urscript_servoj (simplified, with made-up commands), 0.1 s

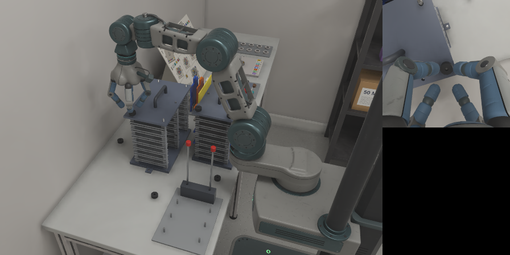R joints -3 8 18 77 -4 83 -26, 639 -18 276, 4 0 -100, 90 42 3, 38, tips 0 -28 158, 29 0 157, 0 28 158, -28 0 158. Torso joints 578. Base. Camera 135 866 951, 24 -75 -62, -95 -31 1
servoj([-0.0500, 0.1325, 0.3222, 1.3379, -0.0659, 1.4470, -0.4559])
rq_move(195)
set_thumb([0.000, -0.028, 0.158])
set_index([0.029, 0.000, 0.157])
set_middle([0.000, 0.028, 0.158])
set_ring([-0.028, 0.000, 0.158])
set_torso([0.578])
set_base([0.000, 0.000, 0.0000])

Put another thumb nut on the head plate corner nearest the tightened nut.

servoj([0.0122, 0.1094, 0.3204, 1.3142, -0.2062, 1.3629, -0.7058])
set_middle([0.000, 0.029, 0.158])
set_base([0.000, 0.000, 0.0001])
